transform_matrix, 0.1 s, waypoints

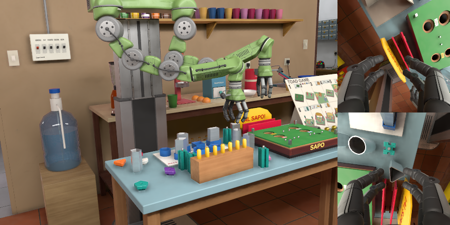R 343 309 907, -1 0 -100, -99 -14 0, 41, tips 18 -29 146, 18 29 146, -18 29 147, -18 -29 146. L 306 526 999, 0 0 -100, 87 -49 0, 45, tips 18 31 147, 18 -30 146, -18 -30 146, -18 30 147. Base. Camera 1460 -588 1236, -88 43 -20, 45 89 -5
right matrix: 0.138 -0.990 -0.006 0.343 -0.990 -0.138 0.005 0.309 -0.005 0.005 -1.000 0.907; gripper: 0.041; thumb: 0.018 -0.029 0.146; index: 0.018 0.029 0.146; middle: -0.018 0.029 0.147; ring: -0.018 -0.029 0.146
left matrix: 0.485 0.874 0.000 0.306 0.874 -0.485 0.002 0.526 0.002 -0.001 -1.000 0.999; gripper: 0.045; thumb: 0.018 0.031 0.147; index: 0.018 -0.030 0.146; middle: -0.018 -0.030 0.146; ring: -0.018 0.030 0.147
base: 0.000 0.000 0.000

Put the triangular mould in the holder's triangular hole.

right matrix: 0.137 -0.991 -0.005 0.343 -0.991 -0.137 0.005 0.308 -0.006 0.005 -1.000 0.899
left matrix: 0.485 0.874 0.000 0.306 0.874 -0.485 0.001 0.527 0.001 -0.001 -1.000 0.999; index: 0.018 -0.031 0.147; middle: -0.018 -0.031 0.147; ring: -0.018 0.031 0.147
base: -0.001 0.000 0.000
